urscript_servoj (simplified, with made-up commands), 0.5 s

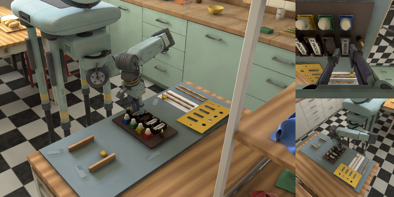R joints -65 112 66 132 62 105 18, 531 13 65, 0 24 -97, -100 -1 0, 26. Torso joints 568. Base. Camera 1330 -679 770, -62 58 -53, 67 74 1
servoj([-1.1413, 1.9504, 1.1474, 2.3083, 1.0888, 1.8373, 0.3125])
rq_move(199)
set_torso([0.568])
set_base([0.000, 0.000, 0.0000])

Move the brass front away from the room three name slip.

servoj([-1.1383, 1.9501, 1.1514, 2.3024, 1.0930, 1.8376, 0.3161])
